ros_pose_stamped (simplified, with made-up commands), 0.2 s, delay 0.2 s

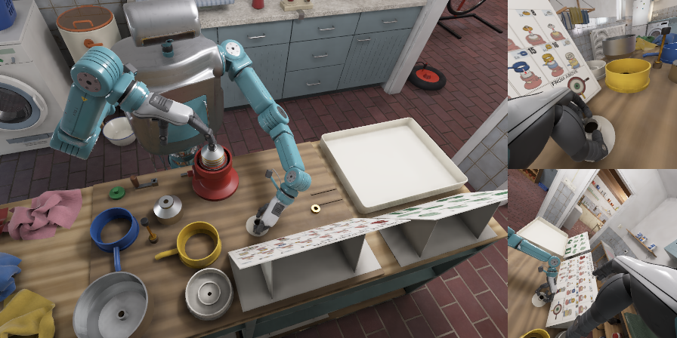R 558 -121 1274, 11 13 -99, 64 75 17, 96, tips 15 -12 123, 21 106 124, 4 106 125. L 626 44 834, -35 -36 -86, -71 70 0, 17, tips 17 -24 107, 17 -68 108, 6 -44 70. Base. Camera 1018 -246 1767, -51 35 -79, 52 85 4
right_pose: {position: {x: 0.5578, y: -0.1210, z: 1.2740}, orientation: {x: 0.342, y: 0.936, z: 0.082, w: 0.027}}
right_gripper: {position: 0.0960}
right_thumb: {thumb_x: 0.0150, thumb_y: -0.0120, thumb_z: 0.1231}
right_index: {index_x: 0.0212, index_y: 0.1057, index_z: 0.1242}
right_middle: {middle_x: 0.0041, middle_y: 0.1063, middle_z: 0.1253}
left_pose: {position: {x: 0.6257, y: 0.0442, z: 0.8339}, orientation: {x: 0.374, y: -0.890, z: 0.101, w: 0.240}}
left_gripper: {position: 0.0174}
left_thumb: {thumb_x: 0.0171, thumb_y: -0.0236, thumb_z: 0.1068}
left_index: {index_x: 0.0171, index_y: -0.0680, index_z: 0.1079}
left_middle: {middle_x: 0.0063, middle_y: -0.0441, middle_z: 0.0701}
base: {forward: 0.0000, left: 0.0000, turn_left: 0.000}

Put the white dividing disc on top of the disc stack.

right_pose: {position: {x: 0.5577, y: -0.1210, z: 1.2742}, orientation: {x: 0.342, y: 0.936, z: 0.081, w: 0.027}}
right_index: {index_x: 0.0212, index_y: 0.1056, index_z: 0.1243}
left_pose: {position: {x: 0.6256, y: 0.0434, z: 0.8388}, orientation: {x: 0.374, y: -0.890, z: 0.101, w: 0.240}}
left_gripper: {position: 0.0029}
left_thumb: {thumb_x: 0.0170, thumb_y: -0.0280, thumb_z: 0.1050}
left_index: {index_x: 0.0177, index_y: -0.0617, index_z: 0.1055}
left_middle: {middle_x: 0.0063, middle_y: -0.0441, middle_z: 0.0643}
base: {forward: -0.0001, left: -0.0001, turn_left: 0.000}
